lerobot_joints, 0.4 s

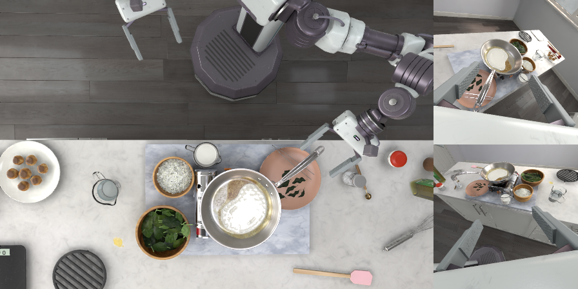R joints 99 47 -53 138 -62 8 -61, 408 -14 338, 30 79 -54, 95 -27 13, 104. L joints 94 126 -37 135 -72 21 -53, 293 496 361, 86 3 -52, 12 -98 14, 104. Torso joints 748. Camera 482 250 1228, -1 4 -100, -74 67 4
{"right_j1.pos": 98.8, "right_j2.pos": 47.1, "right_j3.pos": -53.1, "right_j4.pos": 138.5, "right_j5.pos": -62.5, "right_j6.pos": 7.8, "right_j7.pos": -61.2, "right_grip.pos": 100, "left_j1.pos": 93.5, "left_j2.pos": 126.1, "left_j3.pos": -36.7, "left_j4.pos": 134.5, "left_j5.pos": -71.9, "left_j6.pos": 21.2, "left_j7.pos": -53.0, "left_grip.pos": 100, "t1.pos": 747.9}

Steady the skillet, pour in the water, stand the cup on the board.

{"right_j1.pos": 99.0, "right_j2.pos": 47.2, "right_j3.pos": -53.0, "right_j4.pos": 138.3, "right_j5.pos": -62.5, "right_j6.pos": 8.0, "right_j7.pos": -61.2, "right_grip.pos": 100, "left_j1.pos": 93.3, "left_j2.pos": 125.9, "left_j3.pos": -36.3, "left_j4.pos": 134.2, "left_j5.pos": -72.2, "left_j6.pos": 21.4, "left_j7.pos": -53.0, "left_grip.pos": 100, "t1.pos": 704.7}
